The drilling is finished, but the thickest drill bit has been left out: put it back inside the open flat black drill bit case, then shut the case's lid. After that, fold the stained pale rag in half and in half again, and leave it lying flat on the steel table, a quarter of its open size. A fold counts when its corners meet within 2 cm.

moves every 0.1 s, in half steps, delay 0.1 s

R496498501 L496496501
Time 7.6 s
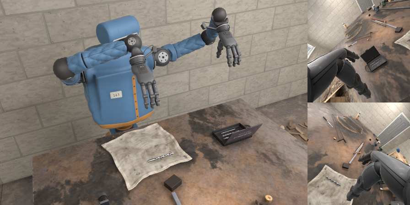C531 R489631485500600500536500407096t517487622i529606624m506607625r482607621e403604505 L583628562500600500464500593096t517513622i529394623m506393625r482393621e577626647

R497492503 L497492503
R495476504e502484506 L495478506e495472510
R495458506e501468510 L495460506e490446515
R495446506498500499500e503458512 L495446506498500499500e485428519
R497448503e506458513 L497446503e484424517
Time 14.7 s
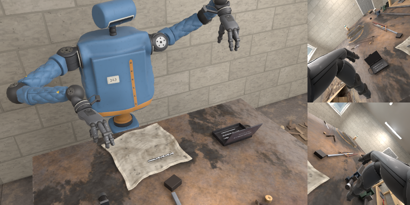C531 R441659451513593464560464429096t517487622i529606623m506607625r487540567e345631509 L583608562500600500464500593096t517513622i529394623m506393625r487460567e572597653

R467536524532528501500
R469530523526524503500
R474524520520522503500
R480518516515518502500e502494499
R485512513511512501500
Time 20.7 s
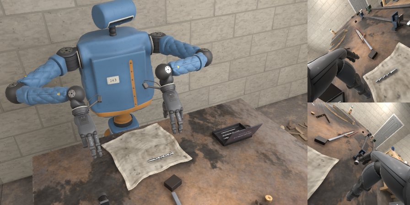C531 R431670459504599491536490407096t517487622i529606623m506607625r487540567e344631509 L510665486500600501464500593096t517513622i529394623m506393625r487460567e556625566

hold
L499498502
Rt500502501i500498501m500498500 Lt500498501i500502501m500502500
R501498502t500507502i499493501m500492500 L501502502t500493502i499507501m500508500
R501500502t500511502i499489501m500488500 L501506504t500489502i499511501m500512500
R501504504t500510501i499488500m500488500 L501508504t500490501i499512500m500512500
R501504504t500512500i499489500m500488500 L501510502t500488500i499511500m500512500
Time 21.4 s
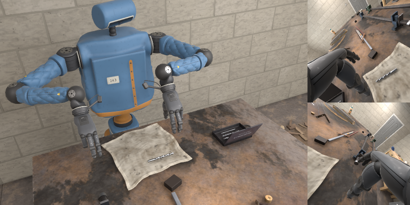C531 R431670458504599490536490407089t517493624i528598625m506600625r487540567e344631509 L510666486500600501464500593089t517507624i528402625m506401625r487460567e557625566

R501504502t500510500i499488500m500488500 L501514502t500490500i499512500m500512500
R499506502t500510500i499488500m500488500 L499516502t500490500i499512500m500512500
R499508502t500511500i499488500m500488500 L499518504t500489500i499512500m500512500
R501508502t500510500i499490500m500489500 L499522504t500490500i499512500m500512500
R501506502t500510500i500495500m500495500 L501526502t500490500i499512500m500512500
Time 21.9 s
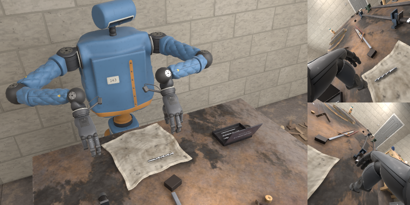C531 R431672459504599491536490407054t517510624i527579625m506581625r487540567e344632509 L510670486500600501464500593054t517490624i527421625m506419625r487460567e557628566

R501504504t500500499 L501528502498500501500t500491500i499505500m500511500
R499504504t500511498i499492499m500493498r500500498 L501528502t500490500i499506500m500505500
R501504502t500502500i500499500m500498500r500500499 L501530504t500498499m500502499
R501500502t500507499i500496499m500497499 L501530502t501488497i499510498m500507498r500499498
Rt500499501i500503500m500502501r500500501 L501530502t500497500i500501500m500501500r500499500e498512501
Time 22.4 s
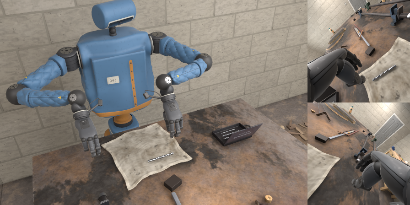C531 R431675459504599490536490407032t517522623i526570624m506571624r487540566e344633509 L510678486500600500464500593027t517477624i525433625m506433624r487460567e557632567

L501530502t500493499i500503499m500502499r500500499e498510501
L499530502t499503501i500496501m500497501r500500501
L499528504t499501501
L501526504
L501522502
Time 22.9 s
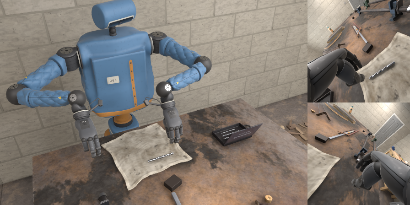C531 R431675459504599491536490407036t517521624i526573624m506573625r487540567e344633509 L510687486500600500464500593022t517473623i525435625m506434624r487459567e556636567

L501522502
L499518502
L499514502
L501512502
L501510502
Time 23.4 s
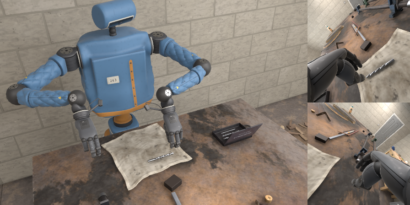C531 R431675459504599491536490407036t517521624i526573624m506573625r487540567e344633509 L510693486500600500464500593023t517473624i525434625m506434624r487459567e555639567

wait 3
L501498504
hold
R501498504
hold
hold
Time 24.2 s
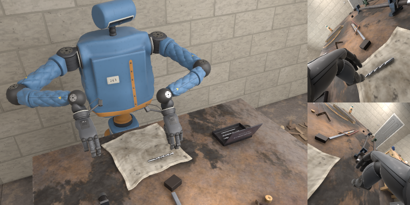C531 R431675459504599491536490407036t517521624i526573624m506573625r487540567e344633509 L510695486500600500464500593022t517473624i525434625m506434624r487459567e555640568

hold
L484506494
L465518487
R501498502 L449530481e458516468
L446538480500502500500e451518468
L460536484e460520478
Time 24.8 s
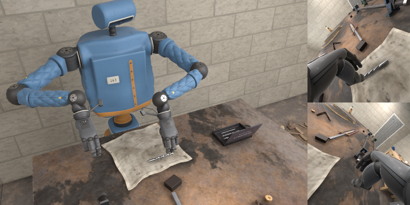C531 R431675459504599491536490407036t517521624i526573624m506573625r487540567e344633509 L502700483500600500464500593022t516473624i525434625m506434624r487459567e547644562

L479528493e476518488
L492524500e486516496
L497522503e492514500
L501512502
hold
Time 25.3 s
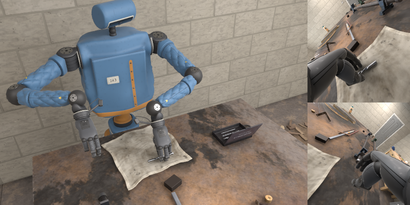C531 R431675459504599490536490407036t517521624i526573624m506573625r487540567e344633509 L498708481500600500465500594022t516473624i525434625m506434624r487459567e544647560

hold
Lt501495500i500503500m500502501
Lt501493500i500505500m500504500
Li499505500m500505500
Lt500494500i499506500m500505500
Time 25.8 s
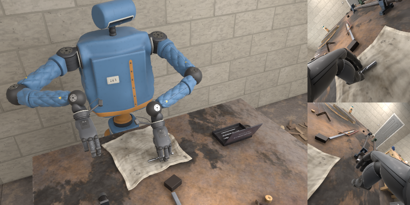C531 R431675459504599491536490407036t517521624i526573624m506573625r487540567e344633509 L497708481500600500465500594015t517469624i525437625m506437625r487459567e544647560

Lt500494499i499506500m500505500
Lt500497500i499506500m500505500
Lt500499499i500503499m500506499
Li500501499m500506500
Lt500494499i500504499m500501499
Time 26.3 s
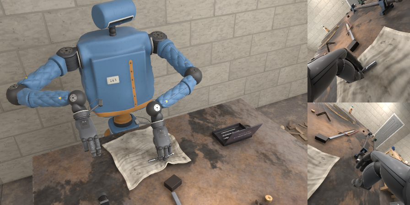C531 R431675459504599491536490407036t517521624i526573624m506573625r487540567e344633509 L497708480500600500465500594008t517467624i524443625m506443625r487459567e544647560

Lt501490498i500506499m500502499r500500498
L500498506t501487496i499507498m500503497r500500497
L501482504t501487496m500504498
L501464504i499507498r500500497
L501454502r500500497
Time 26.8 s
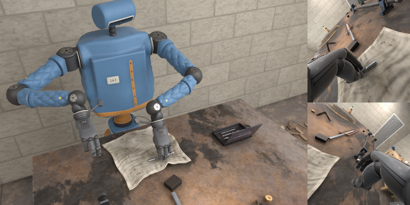C531 R431675459504599491536490407036t517521624i526573624m506573625r487540567e344633509 L497706481500600500465500594005t516465624i524444625m506443624r487459564e544647560

L501456504
L501472504r500500497
hold
L501496502
Lr500499497
L503496503
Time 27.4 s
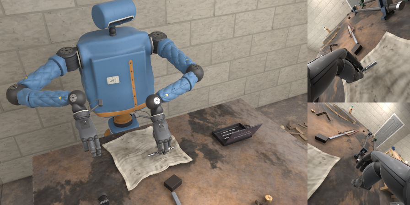C531 R431675459504599491536490407036t517521624i526573624m506573625r487540567e344633509 L498699481500600500465500594005t516465624i524444626m506443624r487459560e545643560

L517492508498500501500
L535484515496500499500e530488518
L562478526493500498500r500499499e549484534
L580474533493500498500e562486551
L592474538491500496500e568488562
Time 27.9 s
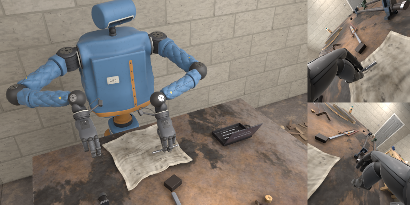C531 R431675459504599491536490407036t517521624i526573624m506573625r487540567e344633509 L505697483501600497465503594005t516465624i524444626m506443624r487458557e552641564

L595478539488500495500e566488569
L597486541488500495500e561492576
L595490541489502497500e557492581
L596496543488502495500e549496582
L596500543488500495500e543496583
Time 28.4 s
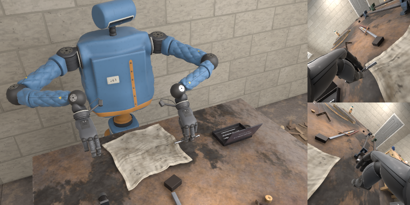C531 R431675459504599491536490407036t517521624i526573624m506573625r487540567e344633509 L531692493504599487466514593005t516465624i524444626m506443625r486457556e569638585

Re503494497 L596502543489500497500e534494584
L596504543491500496500e530490583
L596502543491500496500
L596504543493500498500
L597504539
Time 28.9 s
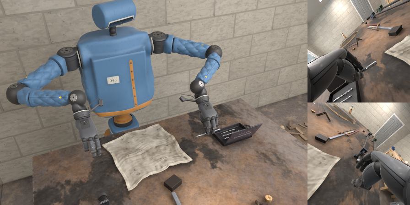C531 R431675459504599490536490407036t517521624i526573624m506573625r487540567e344632509 L557693504508597477467525591005t516465624i524444626m506443625r486457556e579636608

L597506533
L595506527
L588506523
L567506514e502490506
L544504508
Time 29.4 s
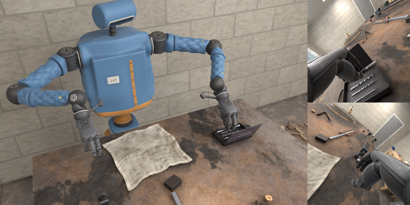C531 R431675459504599490536490407036t517521624i526573624m506573625r487540567e344632509 L583695513508597475467526591005t516465624i524444626m506443625r486457556e581633622

L522498504
hold
L498496501
hold
L498500501
L501512496
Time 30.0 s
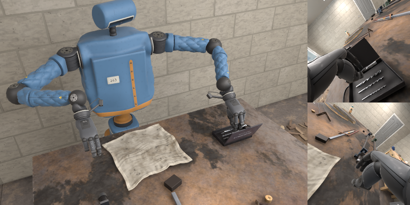C531 R431675459504599490536490407036t517521624i526573624m506573625r487540567e344632509 L590696513508597475467526591005t516465624i524444626m506443625r486457556e581632622

L504524491
L504530491
L500528494
L499522498
L500518500
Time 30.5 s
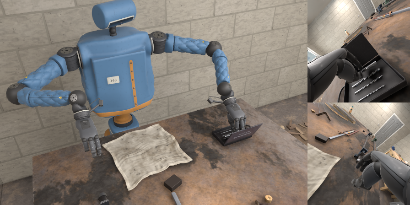C531 R431675459504599491536490407036t517521624i526573624m506573625r487540567e344632509 L591703511508597476467526591005t516465624i524444626m506443625r486457556e581635619

L498508501
hold
hold
hold
hold
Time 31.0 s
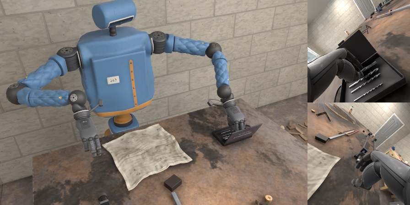C531 R431675459504599490536490407036t517521624i526573624m506573625r487540567e344632509 L591706511508597476467526591005t516464624i524443626m506442625r486457556e580637618

hold
hold
L498494501
hold
hold
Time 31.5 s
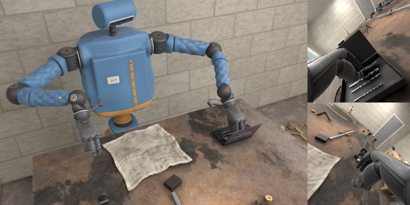C531 R431675459504599490536490407036t517521624i526573624m506573625r487540567e344632509 L591706511508597476467526591005t516464624i524443626m506442625r486457556e580637618

hold
Lt501495499i500504499m500503499
Lt500499500i500501500m500501500
Lt500501500i500499500m500499500
Lt500501500i500498500m500498500
Lt500502500i500497500m500497500
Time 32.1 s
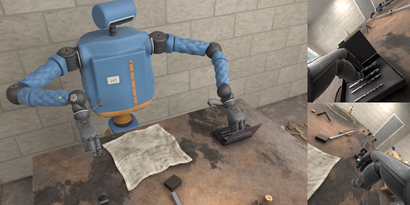C531 R431675459504599490536490407036t517521624i526573624m506573625r487540567e344632509 L591706511508597475467526591007t516466624i524443626m506442625r486457556e580637618

Lt500503500i501494500m500496500r500501503
Lt501502500i500495499m500498500r500501505
Lt501502500i500497499m500497500r500501505
Lr500501503
hold
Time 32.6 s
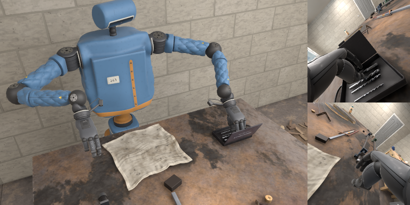C531 R431675459504599490536490407036t517521624i526573624m506573625r487540567e344632509 L591706511508597475467526591013t516468624i525437625m506440624r487458561e580637618

L498494501
L498486501m500497501
L498476501
L499470502
L499458502t500505500i500495500m500496500r500500502
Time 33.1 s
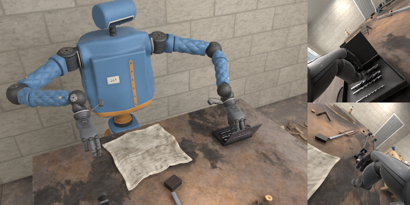C531 R431675459504599491536490407036t517521624i526573624m506573625r487540567e344632509 L591703511508597475467526591015t517468624i525437625m506437625r487459562e580636618

L499442498t500511500i501490500m500491500r500500503
L500428494502500499500t500512500i501489500m500489500r500500504
L504420491507500502500e502466487
L505418482512500505500e500462473
L510422470519498507500
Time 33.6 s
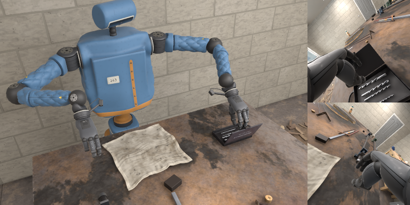C531 R431675459504599490536490407036t517521624i526573624m506573625r487540567e344632509 L592685509507597479466523591039t516480624i526425625m506426625r487459566e581627618

L516438456523498508500
L520456440523500508500
L518474439519500507500
L513488452514498504500
L509494473
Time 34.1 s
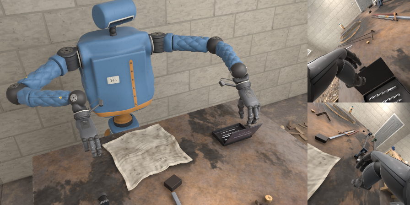C531 R431675459504599490536490407036t517521624i526573624m506573625r487540567e344632509 L596674497500600496465504594040t516481624i526425625m506425625r487459566e578623599

L504496491502500499500
hold
hold
hold
hold
hold
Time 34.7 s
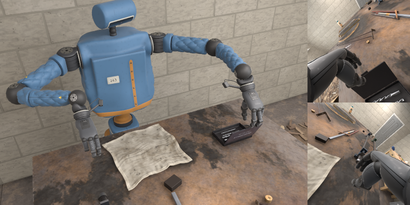C531 R431675459504599490536490407036t517521624i526573624m506573625r487540567e344632509 L597673493500600500465500594040t516481624i526425625m506425625r487459566e575622593

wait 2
L497512503
L497526505
L496536509
L494538514
L492536521
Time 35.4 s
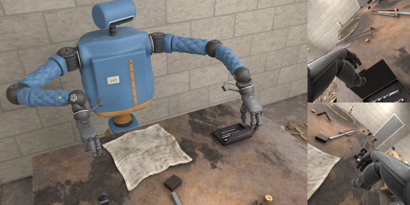C531 R431675459504599490536490407036t517521624i526573624m506573625r487540567e344632509 L597679494500600500465500594040t516481624i526425625m506425625r487459566e576625594

L489530526
L487510533493500498500e513498538
L485492542489500497500
L482486547486500496500
L481490549486500494500t500498500i500502500m500502500
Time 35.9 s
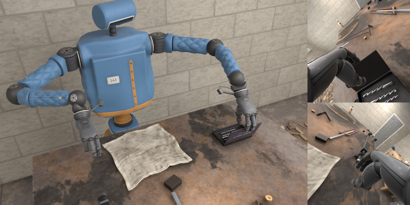C531 R431675459504599491536490407036t517521624i526573624m506573625r487540567e344632509 L594684501501600495464505593040t516481624i526425625m506425625r487459566e579626604

L481498549484500494500
L481502549482500495500t500497500i500503500m500503500
L479510552482500495500t500495499m500502499
L481514549481500493500t501491498i500504499m500504498r500500498
L482520547481500493500t500498500i500503500m500503500r500500501
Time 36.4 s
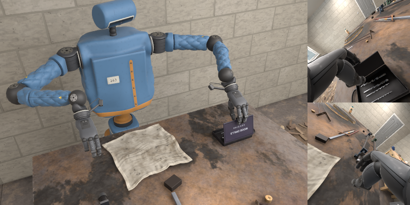C531 R431675459504599490536490407036t517521624i526573624m506573625r487540567e344632509 L590685514507598480465522591034t517478624i526427625m506427625r487459566e582627623

L482526545483500492500t500499500i500502500m500501500r500500501
L482530540484500494500t500495499i500504499m500503499r500500499
L487532535482500495500t500497500i500504500m500504500r500501500
L489534528484500494500t500499500i500501500m500501500
L488536524486500494500t500496500i500502500m500502500r500500499
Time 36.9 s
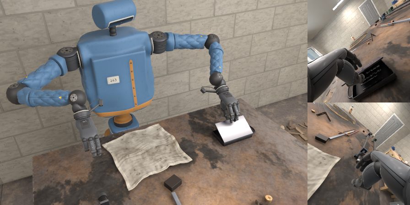C531 R431675459504599490536490407036t517521624i526573624m506573625r487540567e344632509 L586692524514592464467539586022t517471623i525433624m506432624r487459565e581630636

L490534522488502495500t501490498i500506499m500505499r500500497
L492532521493502498500t500502500i500499500m500499500r500500501
L494526516t500498500i500502500m500502500r500500501
L494522514t500496499i500502499m500503499r500499498
L495518510t501490498i500505499m500505499r500500497
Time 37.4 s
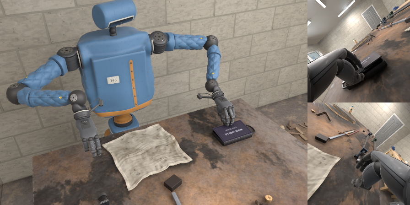C531 R431675459504599490536490407036t517521624i526573624m506573625r487540567e344632509 L584702530516588456469547583019t517469623i525435624m506434624r487460566e580633639

L496516507t500504501i500499501m500500501r500500502
Lt499508502
Lt499509502i500497501m500498502
Lt500504501
Lt500501500
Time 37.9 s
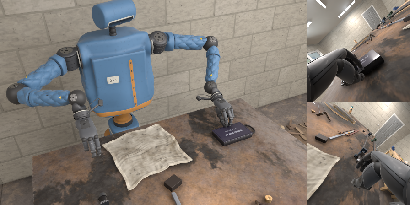C531 R431675459504599490536490407036t517521624i526573624m506573625r487540567e344632509 L583704531517588455469548582019t517471624i525435625m506436624r487460567e580634639

Lt500502500i500497500m500496502
R504500499 L499494502t500507500i501492500m500489502
R509504495 L498478507t500507500m500487502
R514508492 L496456509m500492500
R518510489500498500500 L492444509500498500500m500500499
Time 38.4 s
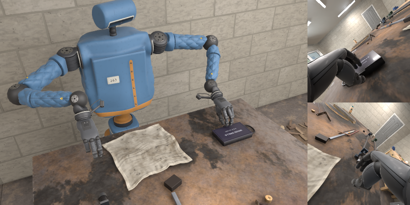C531 R433676458504599491536490407036t517521624i526573624m506573625r487540567e346633508 L583702532516588456469547583035t517478624i526428625m506425626r487460567e580633640

R523514487502496501500 L475446484502498501500
R526520482502496501500 L456456456507498504500
R531524479502496501500 L441464438512496507500m500501500e510510433
R533524478504496501500 L435470433516496506500
R536522479504494501500 L433476432519496507500
